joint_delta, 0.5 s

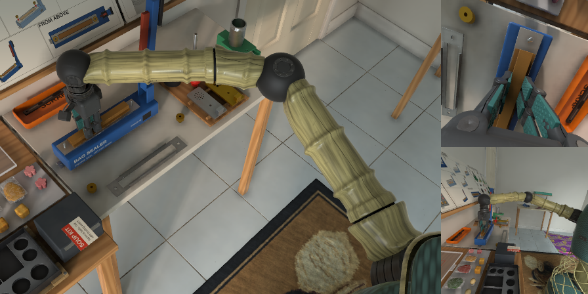R joints 107 31 69 67 105 86 -43, 942 -237 87, 1 -5 -100, 97 -24 2, 21. Torso joints 454. Base. Camera 307 359 1172, 22 -55 -81, -86 -50 10

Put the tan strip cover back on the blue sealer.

R497508504505507486500495 T499 B500500500
